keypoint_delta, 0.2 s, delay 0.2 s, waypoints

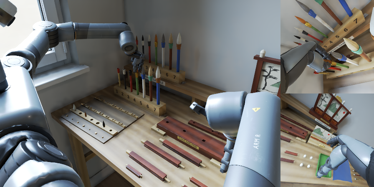R 238 448 435, 0 100 0, 87 0 50, 96, tips 17 -13 122, 29 106 123, 6 107 125, -18 107 121. L -42 499 1148, -19 97 17, -51 5 -86, 5, tips 14 -36 123, 24 -58 125, 6 -56 124, -14 -43 56. Base. Camera 711, -2 49 87, 100 5 0

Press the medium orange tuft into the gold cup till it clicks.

R502500504499500499499501499t500500500 L499502504497500491502501500t500503500i500496500m500497500r500500500 B500500500
